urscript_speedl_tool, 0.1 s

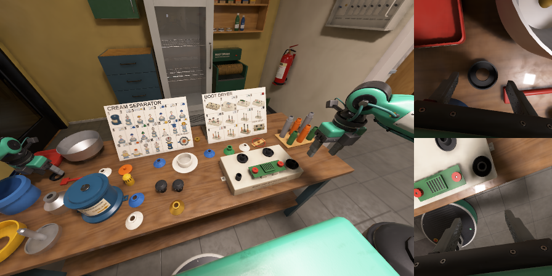R 412 369 332, 0 100 0, 100 0 9, 74. L -757 575 384, 1 99 16, 100 -1 0, 82. Base. Head -15 42. Camera 618, 0 67 74, 100 0 0

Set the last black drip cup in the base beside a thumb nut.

speedl(in_tool([0.000, 0.000, 0.000, 0.00, 0.00, 0.00]), a=5) # right
rq_move(84) # right
speedl(in_tool([0.000, 0.000, 0.000, 0.00, 0.00, 0.00]), a=5) # left
rq_move(65) # left
set_base([0.000, 0.000, 0.00])
set_head([0.00, 0.00])
